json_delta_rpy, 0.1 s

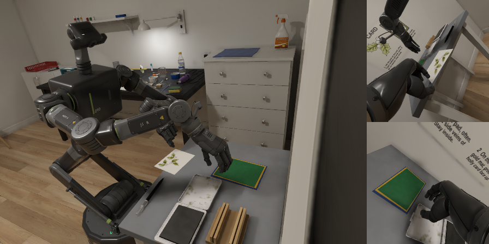R 742 -150 81, 0 2 -100, 100 0 0, 36, tips 15 21 125, 21 72 126, 4 72 125, -13 72 121, -27 75 109. L 477 -13 22, 48 -6 -88, -69 59 -41, 14, tips 15 -27 125, 15 -67 125, 6 -43 74, -10 -40 66, -21 -40 59. Base. Camera 971 -723 562, -45 77 -45, 89 45 -12

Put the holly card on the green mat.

{"left": {"position": {"x": -3.7, "y": -8.2, "z": -2.2}, "rotation": {"roll": -2.7, "pitch": -1.2, "yaw": 2.7}, "grip": 0.15}}
